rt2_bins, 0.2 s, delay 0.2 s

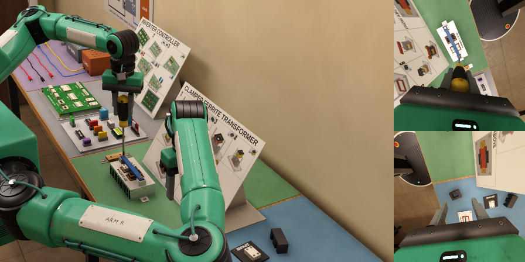R 438 -313 181, 0 1 -100, 99 -16 -1, 60. L 499 58 222, -1 0 -100, -71 70 1, 31. Camera -213 -1099 922, 57 66 -49, 77 -63 6

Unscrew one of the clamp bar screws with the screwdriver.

0 128 128 128 128 128 128 115 128 128 125 128 129 125 255
